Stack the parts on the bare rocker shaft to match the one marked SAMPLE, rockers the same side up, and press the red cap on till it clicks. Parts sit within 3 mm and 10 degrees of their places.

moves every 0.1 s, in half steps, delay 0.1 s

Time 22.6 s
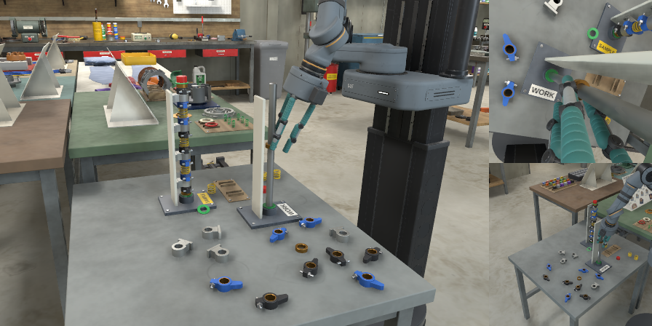C519 R522581511463593503407463504035e557463540

R497622499
R498608501497500499500
R498592501
R498568501
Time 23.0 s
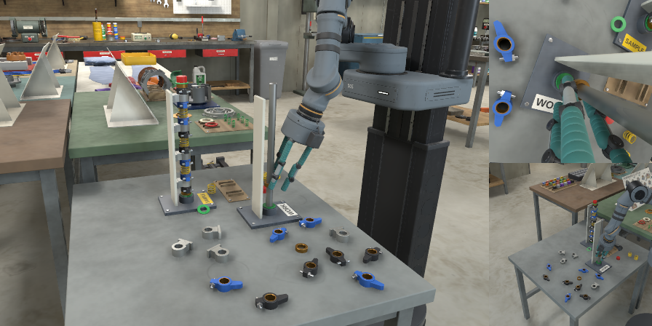C519 R522607511464593503407464504035e555485532

R498546501
R498522501
hold
hold
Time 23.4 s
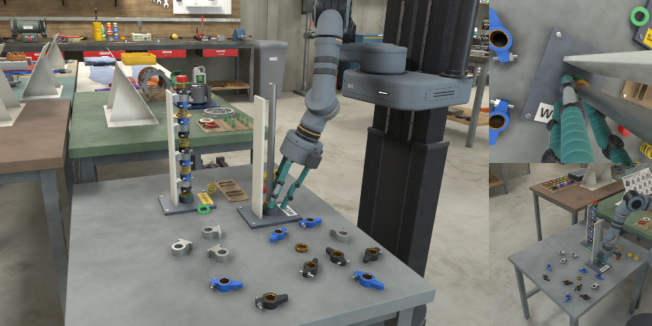C519 R522619511464593502407464504035e555496531

hold
hold
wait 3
R498500501500500500512
hold
